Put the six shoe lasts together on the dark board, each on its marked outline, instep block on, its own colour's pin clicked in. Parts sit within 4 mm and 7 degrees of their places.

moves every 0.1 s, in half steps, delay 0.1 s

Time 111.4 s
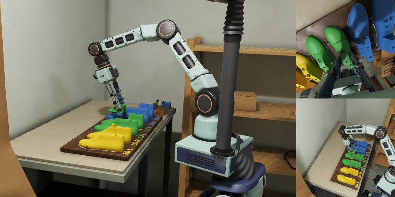C512 R468587623541590488538495592031e520501606

R512498495494488496500
R504500498
hold
hold
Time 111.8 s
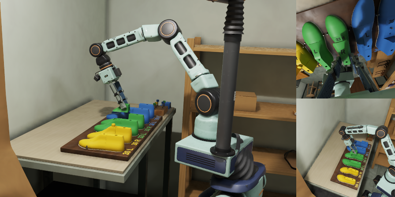C512 R471587622545588487527500596031e521501607

R500514498
R500530498498500502500
R502538498
R504536500
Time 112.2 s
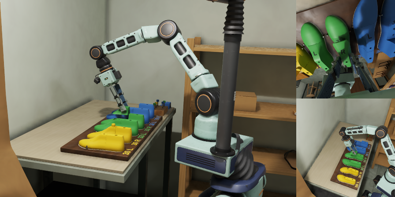C512 R472591621545588487527501596031e521501608

R504528500
R502520500
R500518500
R500518500
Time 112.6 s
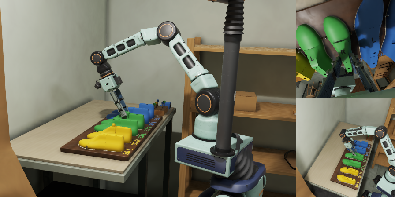C512 R472597621545588486528501596031e520503609

hold
hold
R500502500500500500517
R500500500
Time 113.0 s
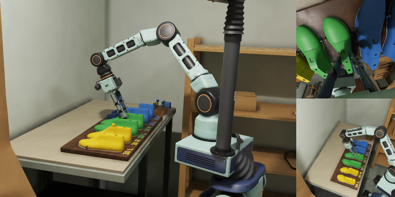C512 R472598621545588486528501596031e520503610

hold
R498498500
R496494502
R494488501
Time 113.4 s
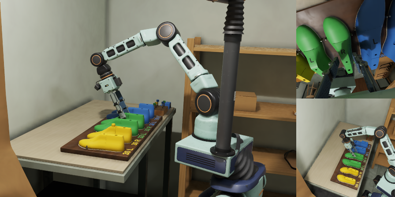C512 R472598621545588486528501596049e520503609

R490478503
R487466509502500500497
R495452536501500506500
R511446565503500512496
